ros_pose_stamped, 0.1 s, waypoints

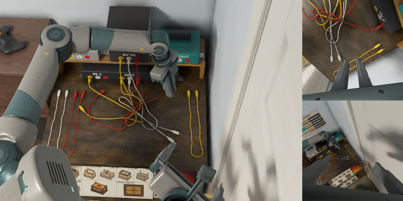R 304 -222 677, 66 30 -69, 5 -93 -36, 128. L 715 170 167, 6 -20 -98, 97 24 1, 20. Base. Camera -41 -419 1527, 41 38 -83, 66 -75 -1
right_pose: {position: {x: 0.3038, y: -0.2221, z: 0.6767}, orientation: {x: -0.918, y: 0.043, z: -0.353, w: 0.178}}
right_gripper: {position: 0.1280}
left_pose: {position: {x: 0.7150, y: 0.1698, z: 0.1666}, orientation: {x: 0.614, y: 0.782, z: -0.063, w: 0.087}}
left_gripper: {position: 0.0201}
base: {forward: 0.0000, left: 0.0000, turn_left: 0.000}

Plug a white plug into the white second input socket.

right_pose: {position: {x: 0.3048, y: -0.2233, z: 0.6763}, orientation: {x: -0.919, y: 0.042, z: -0.350, w: 0.177}}
left_pose: {position: {x: 0.7108, y: 0.1541, z: 0.1368}, orientation: {x: 0.580, y: 0.804, z: -0.075, w: 0.105}}
base: {forward: 0.0004, left: 0.0001, turn_left: 0.001}
